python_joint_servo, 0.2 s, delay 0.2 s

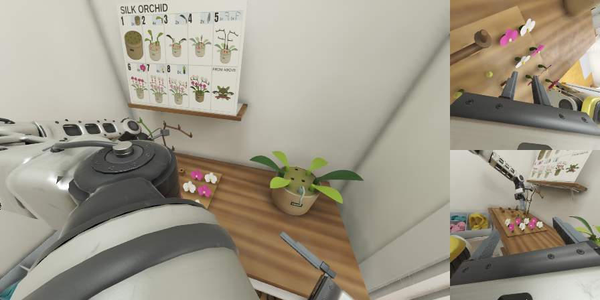R joints 31 31 -77 121 116 -24 79, 201 125 179, -24 97 2, 89 21 42, 110. L joints 84 144 -109 106 126 -66 -51, 106 517 119, 43 -37 -83, -4 -92 39, 30. Torso joints 481. Base. Head 61 36. Camera 83 76 520, 39 71 -59, 87 -49 0
right.servo_j([0.548, 0.542, -1.341, 2.111, 2.017, -0.414, 1.379])
right.gripper.move(0.110)
left.servo_j([1.474, 2.512, -1.894, 1.849, 2.195, -1.151, -0.884])
left.gripper.move(0.030)
torso.move(0.481)
base.move(0.000, 0.000, 0.000)
head.move(1.063, 0.628)

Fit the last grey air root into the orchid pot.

right.servo_j([0.544, 0.542, -1.339, 2.108, 2.020, -0.416, 1.373])
left.servo_j([1.448, 2.562, -1.864, 1.639, 2.214, -1.067, -0.903])
torso.move(0.482)
base.move(0.000, 0.000, 0.001)
head.move(1.062, 0.628)
